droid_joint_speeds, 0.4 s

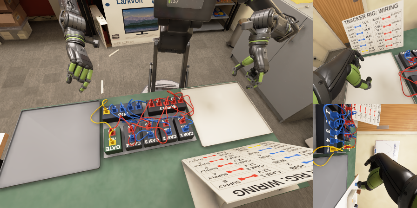R joints 6 82 -18 115 43 -23 -19, 513 -395 212, 68 -36 -64, 55 83 11, 40, tips 14 9 124, 15 84 125, 6 43 74, -10 41 66, -22 39 59. L joints 27 58 -29 137 35 -91 88, 425 238 204, 17 -30 -94, -87 -49 0, 40, tips 15 -9 116, 15 -84 116, 6 -44 74, -10 -40 66, -22 -39 60. Torso joints 430. Base. Camera 856 -102 625, -57 1 -82, -6 100 5

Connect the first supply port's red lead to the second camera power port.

done
